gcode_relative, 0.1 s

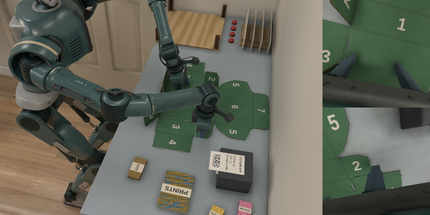R 611 -235 42, 0 1 -100, -9 -100 -1, 0. L 536 17 17, 35 -3 -94, -8 -100 0, 89. Base. Camera 542 -1019 995, -7 69 -72, 99 11 0

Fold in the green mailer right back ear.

T1 G91 G1 X-0.4 Y0.3 Z-7.8
T2 G91 G1 X0.0 Y0.0 Z0.0 A0.0 B0.0 C0.0 S90.0
